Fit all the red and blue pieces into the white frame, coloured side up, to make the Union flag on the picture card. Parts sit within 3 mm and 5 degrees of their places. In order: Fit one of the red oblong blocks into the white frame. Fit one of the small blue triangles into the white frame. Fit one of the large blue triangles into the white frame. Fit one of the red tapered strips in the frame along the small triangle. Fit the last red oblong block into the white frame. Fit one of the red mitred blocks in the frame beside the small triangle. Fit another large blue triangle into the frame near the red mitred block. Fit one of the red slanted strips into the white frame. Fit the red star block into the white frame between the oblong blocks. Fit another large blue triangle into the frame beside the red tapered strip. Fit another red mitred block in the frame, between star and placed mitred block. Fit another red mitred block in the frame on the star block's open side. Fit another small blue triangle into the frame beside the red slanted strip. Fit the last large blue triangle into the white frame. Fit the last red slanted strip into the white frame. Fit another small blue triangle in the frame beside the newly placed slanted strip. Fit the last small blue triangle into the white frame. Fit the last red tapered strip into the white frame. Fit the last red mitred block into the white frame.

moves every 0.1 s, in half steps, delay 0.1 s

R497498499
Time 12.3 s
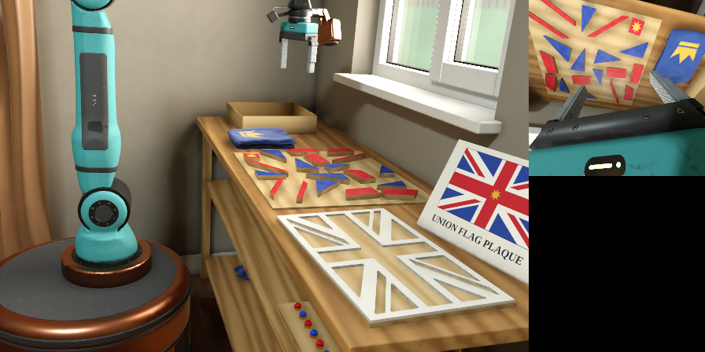C517 R525540641500600500440500580110

R499502503
R500510504500502500500
R502526516500508500500
R509542531500514500500
R515562548500518500500
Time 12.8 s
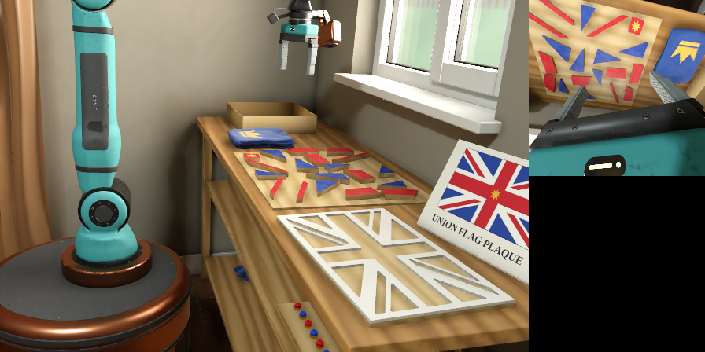C517 R525542642500600500441500580110

R521578561500520500460
R525592570500522500460
R526602574501524497460
R525610576501524497479
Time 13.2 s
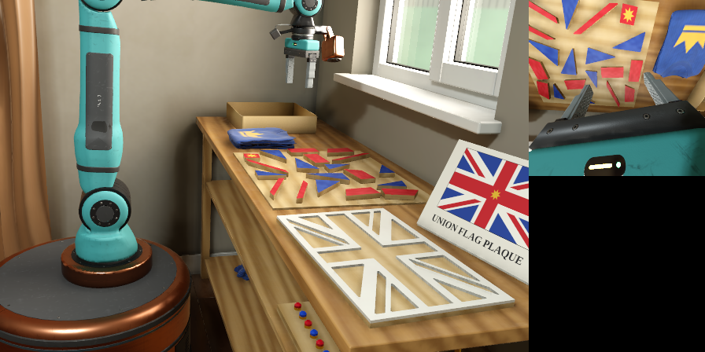C517 R528554651499600500450500587080

R525616576502522499500
R523618573500522500500
R523620566500522500500
R518616555501522497500
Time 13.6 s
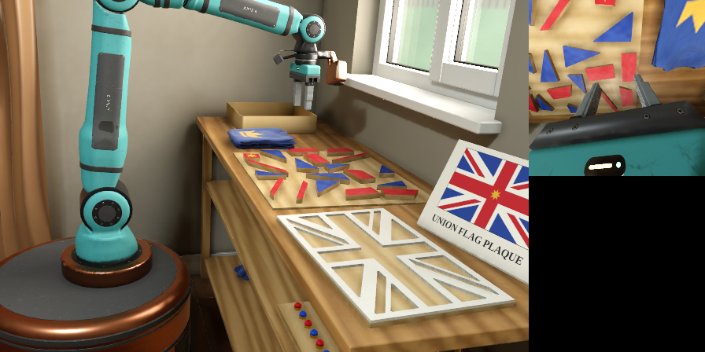C517 R533573663500600500462500592059

R514612544502518499500
R509600531502514499500
R504588520500510500500
R502568510
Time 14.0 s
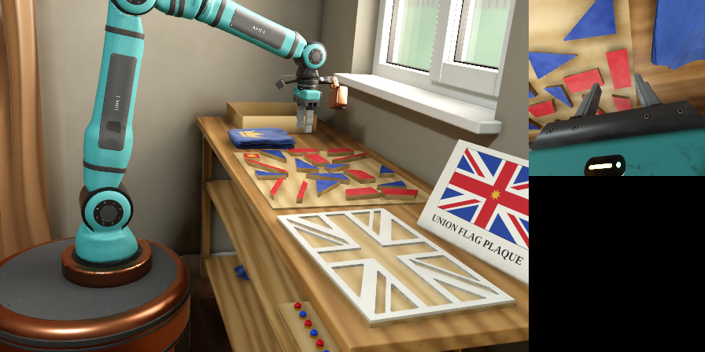C517 R536592671500600500472500596059

R500548504
R500528500
hold
hold
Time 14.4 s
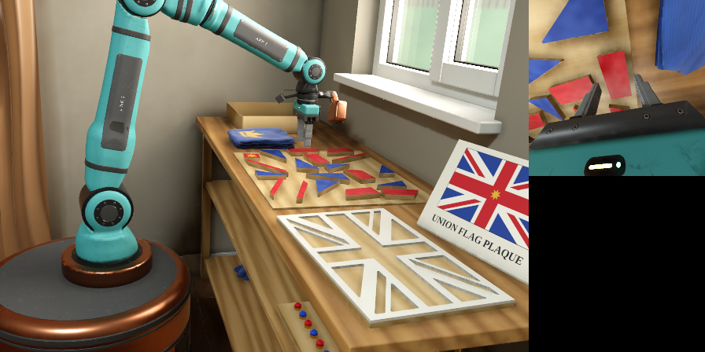C517 R537602673500600500475500597059

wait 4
R496496500
hold
hold
R498496501
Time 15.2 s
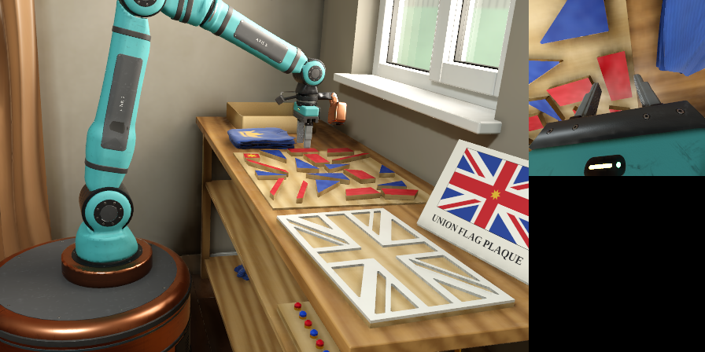C517 R537603672500600500475500597059

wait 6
R499506498
R500514500
R500520500
R500520500
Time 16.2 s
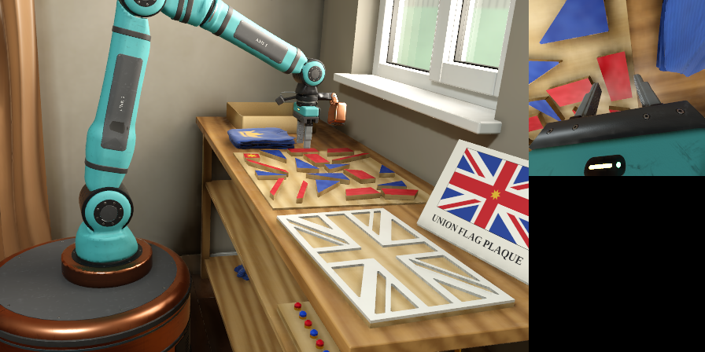C517 R537604672500600500475500597059

R499518498
R499514498
R497512499
R498508501
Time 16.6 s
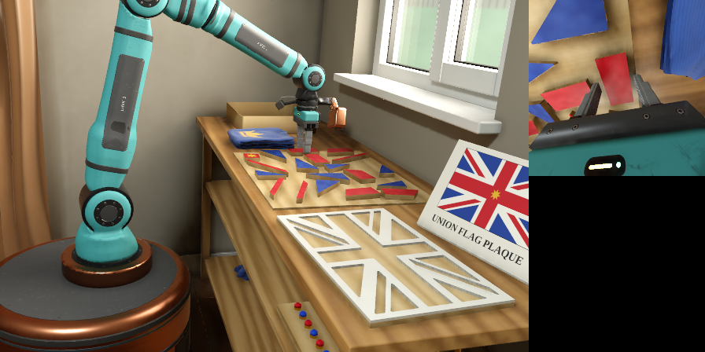C517 R537607672500600500475500597059

hold
R498502501
hold
R497498499502500499460
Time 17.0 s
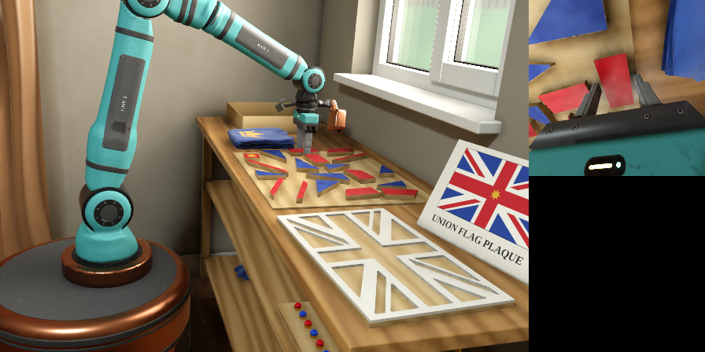C517 R537609672500600500475500597059

R497498499502500499460
R497496499500500500460
R498498501500500500490
R498496501500500500490
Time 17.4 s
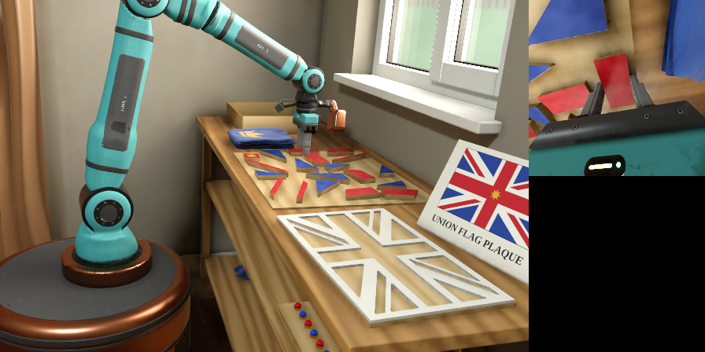C517 R537609672500600500475500597046

R498498501500500500490
hold
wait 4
R497490499
R497482499
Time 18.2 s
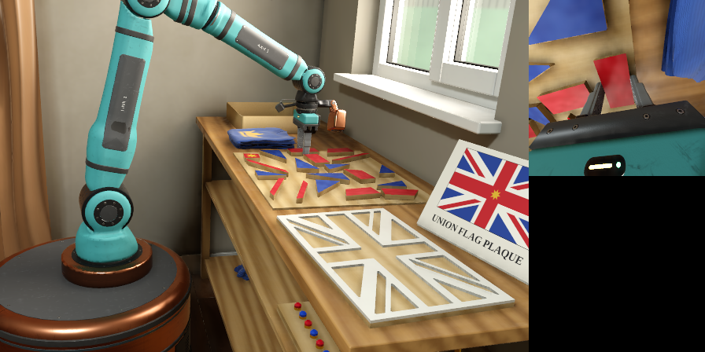C517 R537609673500600500475500597046

R498468496
R500460489
R500452470
R501452445
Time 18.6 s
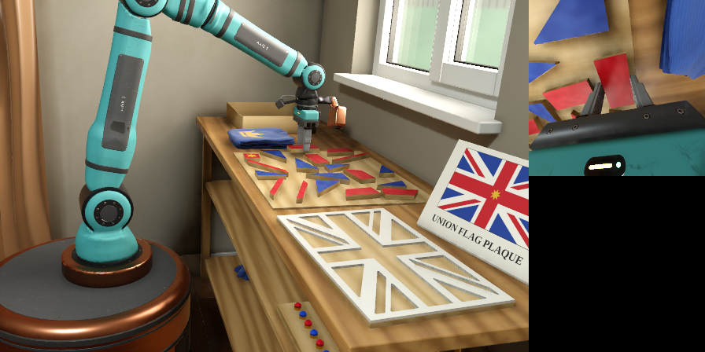C517 R537605672500600500475500597046

R503458412
R503468386
R503480367
R504488358
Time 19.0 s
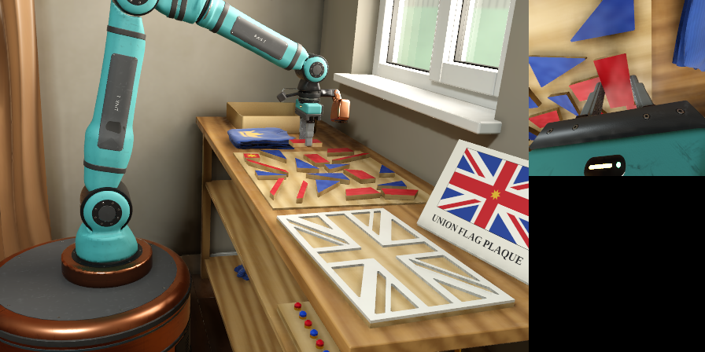C517 R537598660500600501475499597046

R505494355
R504496353
R502498354497498499500
R502498354
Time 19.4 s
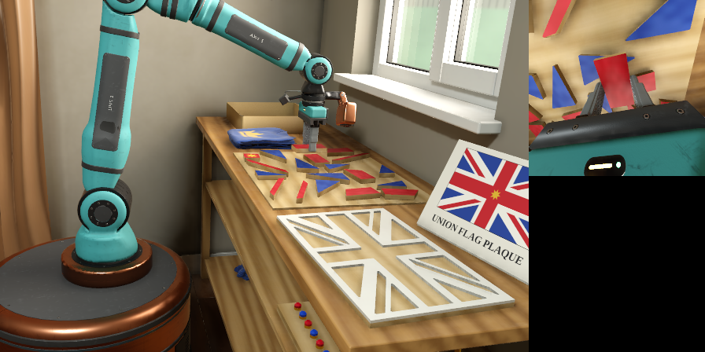C517 R538597636500600501475499597046

R502498354
R504498353
R504498353
R505498355
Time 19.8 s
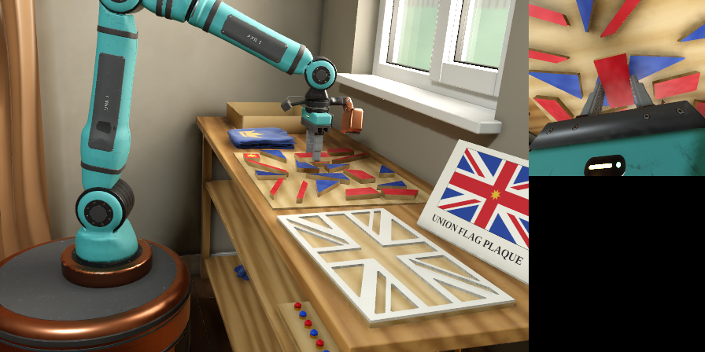C517 R539597612500600501474499597046

R505498355
R504498353
R504498353
R504498353498498501500
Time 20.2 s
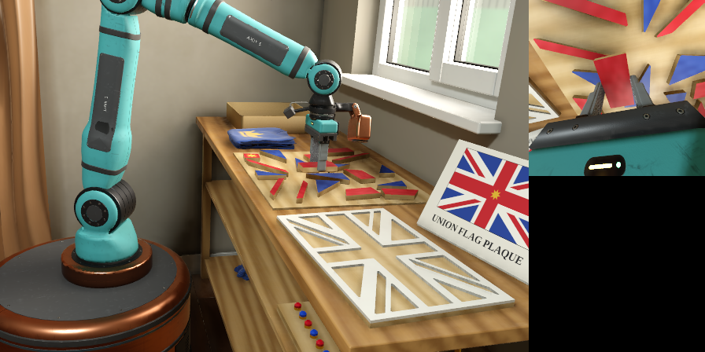C517 R540597588500600501474499597046

R504496353
R504498353
R504498353
R504498353
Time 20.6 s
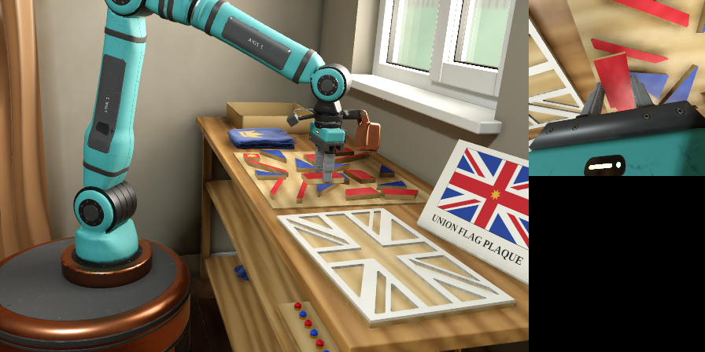C517 R540597564500600501473499596046

R504498353
R504498353499498498500
R505498355
R505498355
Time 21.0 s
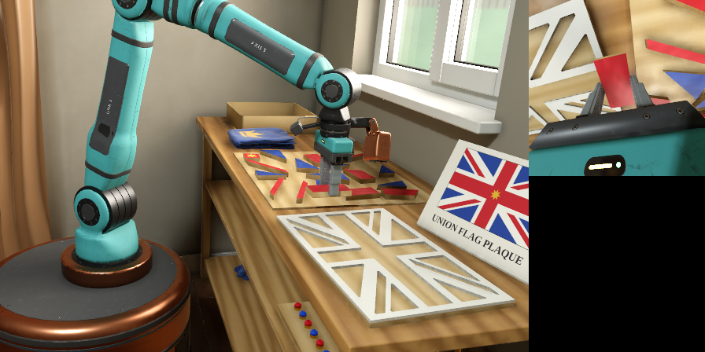C517 R541597543500600501473499596046

R505498355
R504498353
R505500355
R504504358
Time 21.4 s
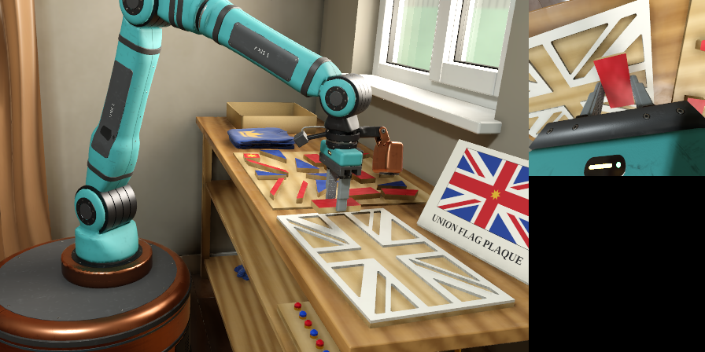C517 R542597519500600501472499596046

R504508368
R503510382498498501500
R502514404
R500516426
